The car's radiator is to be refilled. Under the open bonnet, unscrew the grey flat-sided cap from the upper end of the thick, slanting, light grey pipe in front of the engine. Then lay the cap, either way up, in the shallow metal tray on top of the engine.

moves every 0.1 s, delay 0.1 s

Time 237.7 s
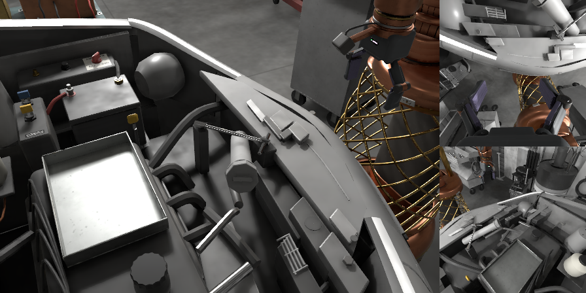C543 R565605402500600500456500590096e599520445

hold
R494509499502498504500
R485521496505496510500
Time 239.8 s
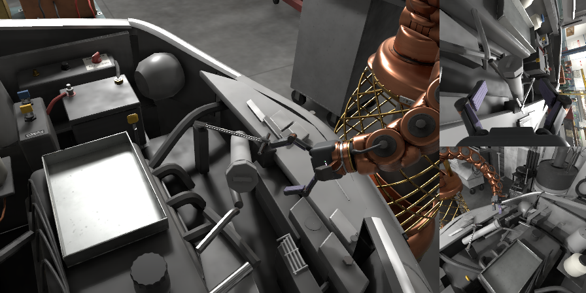C543 R526654398413543523473418550096e610583415

R487512501505495512500e492529501
R495506500502497506500
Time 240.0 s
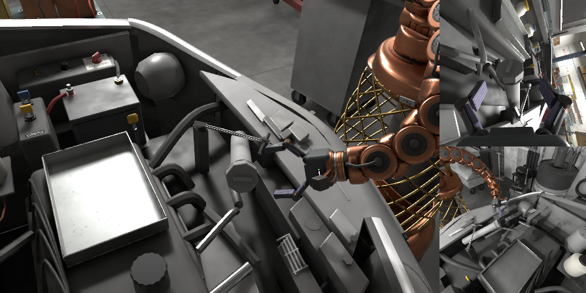C543 R522657399408532521480413545096e608592416

hold
hold
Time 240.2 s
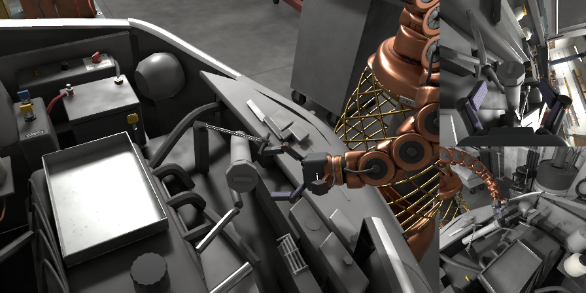C543 R521658398406529519482412543096e607595416

R498500501500500500490
R489505503e489503498
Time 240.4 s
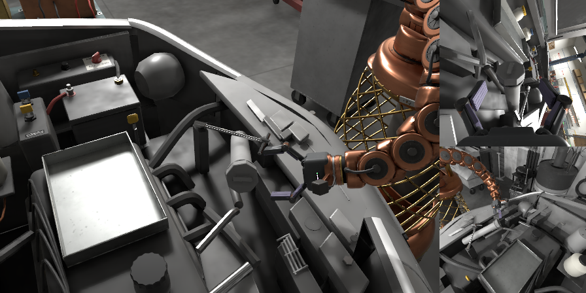C543 R521658398406529519482412544096e607595416

R479509505e480505497
R475512506e475507497
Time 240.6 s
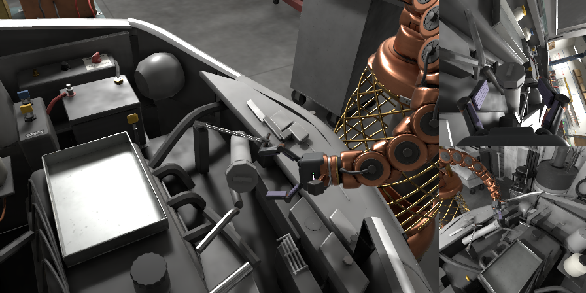C543 R517660399406529520482412544086e603596415

R475511507e474507497
R479509506
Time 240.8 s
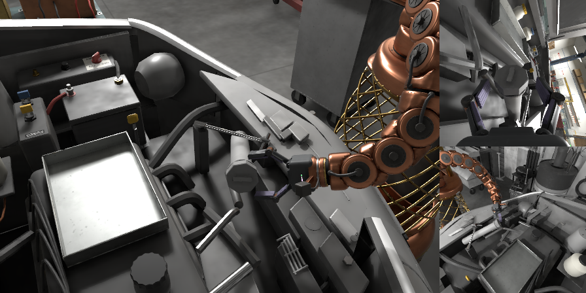C543 R512661400406529520482412544086e600597415

R483506504
R487504503
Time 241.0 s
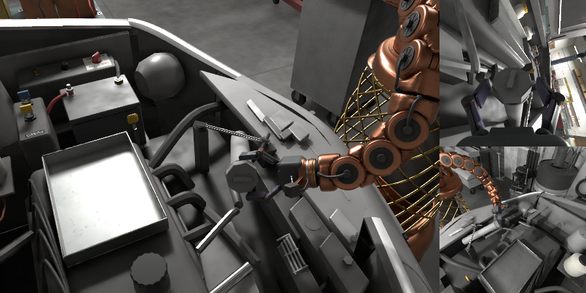C543 R508663401406529520482412544086e595599415

R490504502
R495502502500500500500
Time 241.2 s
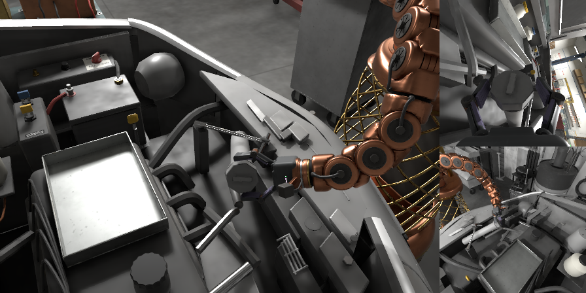C543 R506664402406529520482412543086e592600416

R498501501
hold
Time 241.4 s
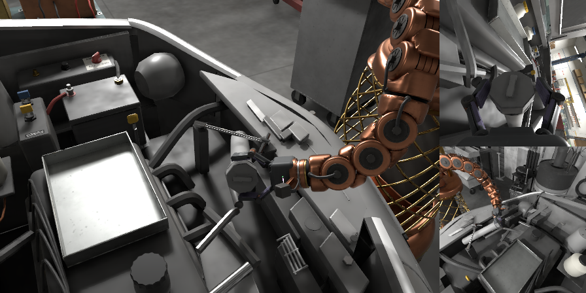C543 R505664402406529520482412543086e591600417

R500501500500500500476
hold
R499500500
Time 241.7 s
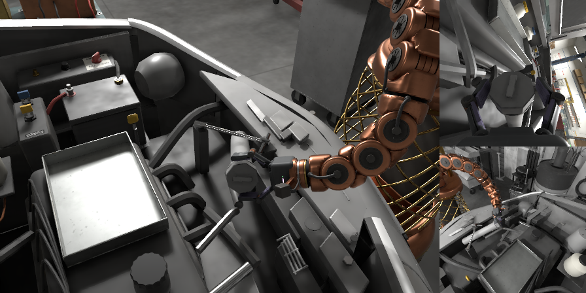C543 R505664402406529520482412543086e591600417

hold
hold
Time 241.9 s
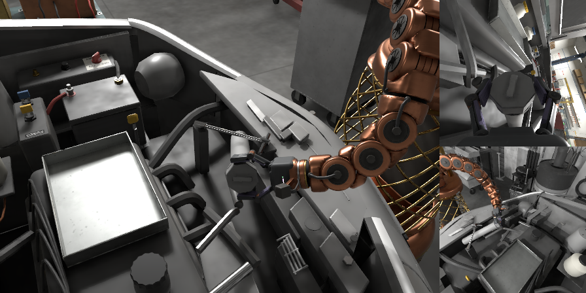C543 R505664402406529520482412543076e591600417

hold
hold
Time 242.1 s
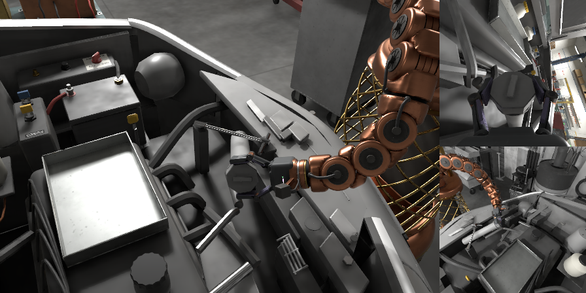C543 R505665402406529520482412543074e591600417

hold
hold
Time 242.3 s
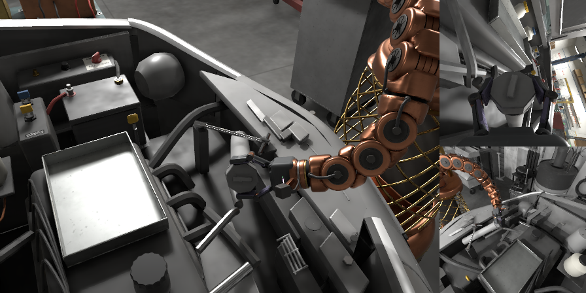C543 R505665402406529520482412543073e591600416

hold
R499500501500498495500
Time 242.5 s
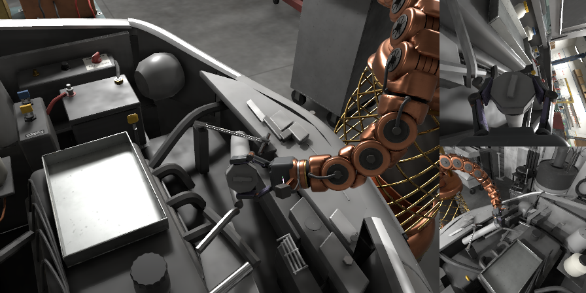C543 R505665402406529520482412543073e591600416

R499501500500495490500
R499501500500493485500
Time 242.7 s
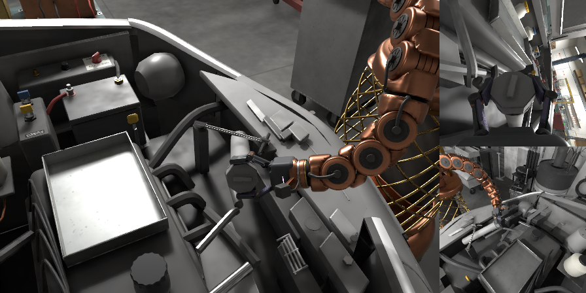C543 R505665402407530519480412543073e591599417

R499501500500492483500
R500501500500492482500
